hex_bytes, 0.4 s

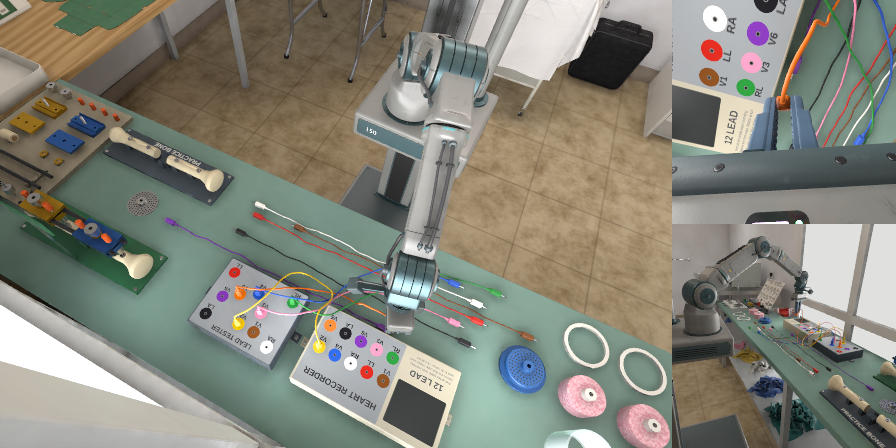R 154 785 243, 3 100 1, 7 -1 100, 12. Base. Camera 958, 4 86 51, 100 -5 0

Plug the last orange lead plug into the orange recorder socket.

AD58437988A2C644C1FFF800800800
